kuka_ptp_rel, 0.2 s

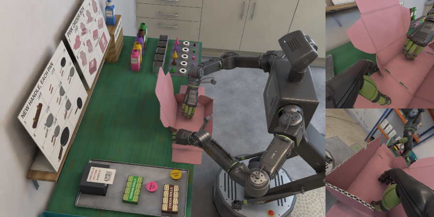R joints 57 33 -56 97 81 -72 -41, 474 -55 818, 13 1 -99, 0 100 1, 63, tips 15 8 125, 21 85 126, 4 86 125, -12 87 122, -27 89 109. L joints 69 62 -76 109 84 -46 31, 479 166 852, -15 -40 -91, -93 36 0, 86, tips 15 3 125, 20 -97 125, 4 -97 125, -12 -98 122, -27 -95 107. Torso joints 325. Base. Camera 495 1230 2160, 7 -69 -72, -99 -12 2

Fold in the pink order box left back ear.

R: PTP_REL {A1 -0.08, A2 0.01, A3 -0.02, A4 -0.03, A5 -0.04, A6 0.07, A7 -0.06}
R: GRIP(66.7)
L: PTP_REL {A1 2.97, A2 -2.91, A3 -3.13, A4 6.95, A5 -16.31, A6 -4.55, A7 20.28}
L: GRIP(85.7)
